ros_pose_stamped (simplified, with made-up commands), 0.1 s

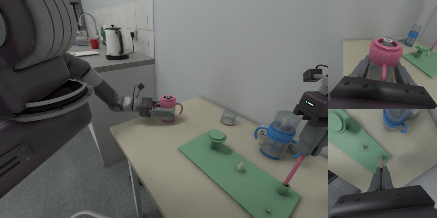R 216 -655 166, 0 -1 -100, 27 -96 1, 6. L 471 -281 54, 32 -93 -18, -95 -32 0, 66. Base. Camera -95 -421 399, 83 23 -51, 27 -96 0
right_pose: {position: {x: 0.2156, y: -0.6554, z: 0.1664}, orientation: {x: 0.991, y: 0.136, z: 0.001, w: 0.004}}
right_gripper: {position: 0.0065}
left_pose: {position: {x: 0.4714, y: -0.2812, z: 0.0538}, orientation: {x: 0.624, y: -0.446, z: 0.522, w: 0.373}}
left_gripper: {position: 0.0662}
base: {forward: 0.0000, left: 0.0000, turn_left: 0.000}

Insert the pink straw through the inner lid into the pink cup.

right_pose: {position: {x: 0.2370, y: -0.6250, z: 0.1973}, orientation: {x: 0.991, y: 0.135, z: 0.001, w: 0.002}}
right_gripper: {position: 0.0041}
left_pose: {position: {x: 0.4715, y: -0.2809, z: 0.0536}, orientation: {x: 0.624, y: -0.445, z: 0.522, w: 0.373}}
left_gripper: {position: 0.0603}
base: {forward: -0.0001, left: -0.0001, turn_left: 0.000}
